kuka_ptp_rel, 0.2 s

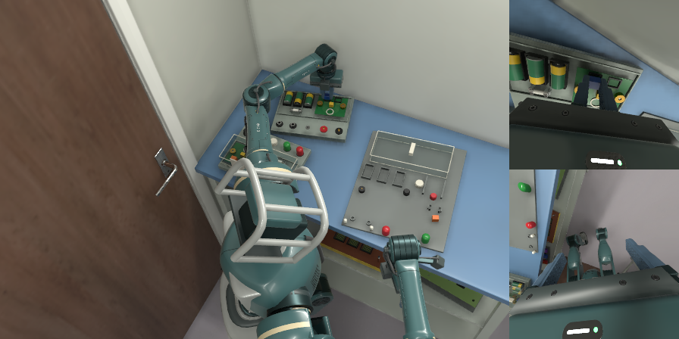R joints 117 38 -87 119 -62 96 -97, 334 -113 1103, 0 0 -100, 0 -100 0, 110. L joints 55 89 -61 62 -88 85 -140, 330 693 914, -1 0 -100, 92 -38 -1, 18. Torso joints 379. Base. Camera 93 -585 2477, -4 55 -84, 98 -15 -15

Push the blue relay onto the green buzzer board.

R: PTP_REL {A1 -0.01, A2 -0.12, A3 -0.03, A4 -0.10, A5 -0.01, A6 0.01, A7 0.00}
L: PTP_REL {A1 -0.70, A2 -0.38, A3 -0.52, A4 -0.52, A5 0.44, A6 -1.13, A7 -0.24}
L: GRIP(0.2)
